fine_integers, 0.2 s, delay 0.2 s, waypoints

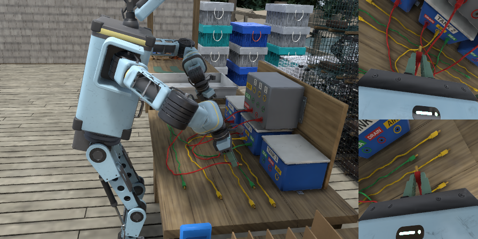R 460 -345 119, 45 -16 -88, -30 -95 2, 14. L 463 56 207, 48 10 -87, 34 -94 8, 14. Base. Camera 72 -1358 738, 14 91 -38, 99 -14 3
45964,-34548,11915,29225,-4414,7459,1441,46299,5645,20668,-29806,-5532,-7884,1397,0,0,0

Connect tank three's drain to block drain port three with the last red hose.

50524,-29860,8767,30234,-481,7623,0,50927,-1158,21913,-31143,-1442,-8226,0,27,0,-1
